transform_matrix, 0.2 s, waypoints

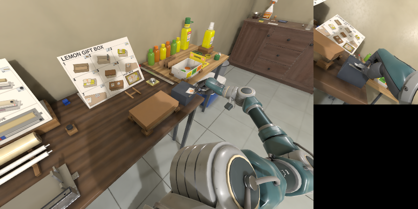R 219 -666 98, 69 -9 -72, 71 -9 70, 0, tips 15 40 124, 16 53 125, 6 43 74, -9 40 66, -21 39 59. Base. Head -56 45. Camera 94 -74 559, 39 -58 -71, -83 -55 0
matrix: 0.124 0.712 0.692 0.219 0.992 -0.088 -0.088 -0.666 -0.002 0.697 -0.717 0.098; gripper: 0.000; thumb: 0.015 0.040 0.124; index: 0.016 0.053 0.125; middle: 0.006 0.043 0.074; ring: -0.009 0.040 0.066; little: -0.021 0.039 0.059
base: 0.000 0.000 0.000
head: -0.983 0.790

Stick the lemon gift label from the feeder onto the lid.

matrix: 0.132 0.718 0.683 0.221 0.991 -0.096 -0.091 -0.652 0.000 0.689 -0.725 0.127; thumb: 0.016 0.047 0.121; index: 0.018 0.043 0.122; middle: 0.006 0.043 0.071; ring: -0.009 0.040 0.063; little: -0.020 0.039 0.056
head: -0.981 0.790
